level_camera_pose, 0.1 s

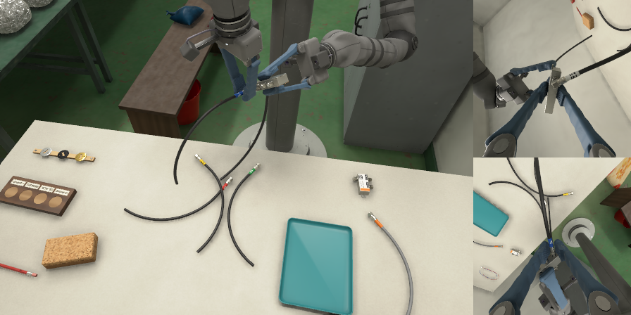R 0 488 572, 10 99 9, -64 -1 77, 11. L 51 475 579, -75 -13 -65, 33 78 -54, 16. Camera 753, -3 78 62, 100 4 0
R500622393510599509436499577011 L513619395425487435533578446016

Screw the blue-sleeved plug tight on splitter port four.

R500622393510599509436500577006 L511617397424488436552548429000
